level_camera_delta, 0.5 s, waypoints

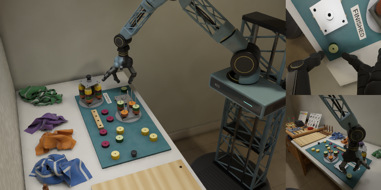R -121 1011 1716, -1 100 0, -99 -1 14, 50, tips 0 -38 176, 30 124 157, 0 35 178, -30 124 157. Camera 1104, 0 55 84, 100 0 0

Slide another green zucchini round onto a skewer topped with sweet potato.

R498544499501503500499t500500500i500500500m500499500r500500501
